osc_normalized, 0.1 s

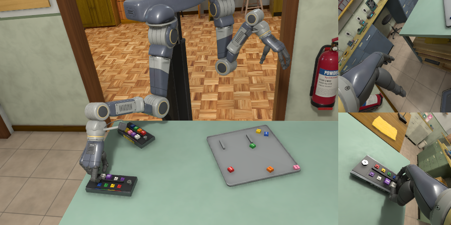R 186 -705 31, 0 1 -100, 48 -88 -1, 11, tips 18 29 107, 18 65 108, 7 44 65, -9 42 57, -22 41 52. L 371 200 138, 0 0 -100, -100 0 0, 96, tips 15 12 123, 21 -106 124, 4 -106 125, -13 -107 122, -28 -104 102. Base. Camera 940 -1014 775, -62 56 -55, 72 68 -12

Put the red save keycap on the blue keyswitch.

[0.068, 0.061, 0.065, 0.000, 0.000, 0.027, 0.77, 0.000, 0.000, 0.000, 0.000, 0.000, 0.000, 0.000, 0.000, 0.024, -0.006, -0.006, 0.012, 0.005, -0.012, 0.012, 0.000, 0.000, 0.000, 0.000, 0.000, 0.000, -1.00, 0.000, 0.000, 0.000, 0.000, 0.000, 0.000, 0.000, 0.000, 0.000, 0.000, 0.000, 0.000, 0.000, 0.000, 0.000, 0.000, 0.000, 0.000]
